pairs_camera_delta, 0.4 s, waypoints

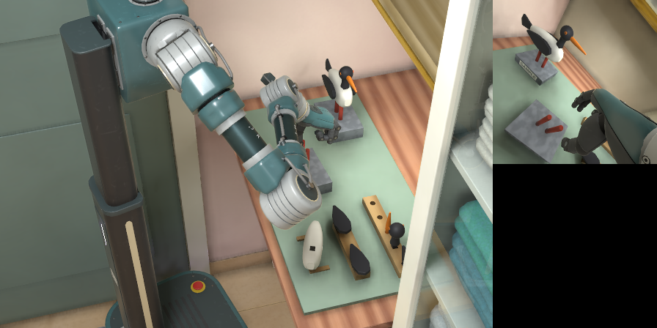R 171 -55 1949, 3 74 67, 90 -31 30, 62, tips 15 9 124, 24 85 125, 6 85 125, -10 40 66, -22 39 59. Base. Camera 2290, -3 -71 -70

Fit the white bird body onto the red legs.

position x=-8 y=+138 z=-86 rotation rx=-8.5 ry=+18.5 rz=+16.1 grip=+2 thumb thumb_x=+0 thumb_y=-1 thumb_z=+0 index index_x=+0 index_y=+1 index_z=+0 middle middle_x=+0 middle_y=+1 middle_z=+0 ring ring_x=+0 ring_y=+0 ring_z=-1 little little_x=+0 little_y=+0 little_z=+0 | base forward=+0 left=+0 turn_left=+0.0
